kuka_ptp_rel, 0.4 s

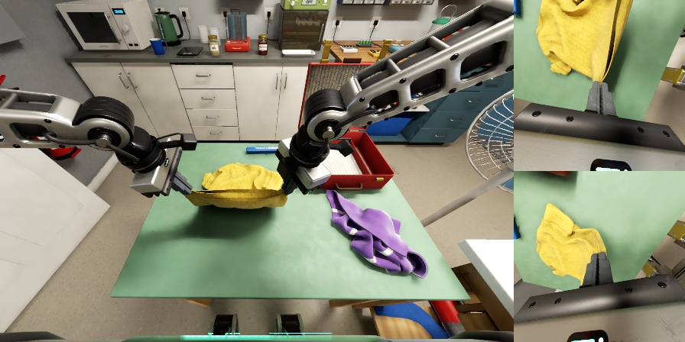R joints 125 24 -133 121 -76 45 145, 365 -76 182, 8 13 -99, -89 -44 -12, 2. L joints 116 57 -126 129 -90 57 -22, 364 175 181, 14 -21 -97, -99 0 -14, 2. Torso joints 456. Base. Head 0 49. Camera 118 0 526, 66 0 -75, 0 -100 0

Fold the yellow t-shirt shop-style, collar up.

R: PTP_REL {A1 -8.24, A2 1.81, A3 2.96, A4 4.20, A5 -10.55, A6 2.74, A7 5.84}
R: GRIP(0.0)
L: PTP_REL {A1 -6.67, A2 2.35, A3 -0.12, A4 4.62, A5 -7.95, A6 -0.43, A7 4.97}
L: GRIP(1.7)
